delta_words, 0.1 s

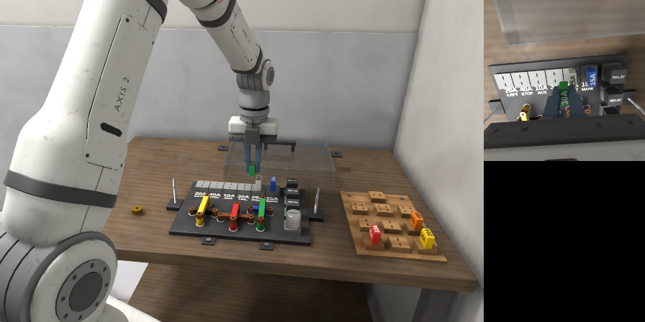R 30 373 752, 0 100 0, 99 0 -11, 13. Base. Camera 458, 0 43 90, 100 -1 0

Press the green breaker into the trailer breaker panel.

R left 17 down 21 away 8 tipaway 0 close 13 B500500500
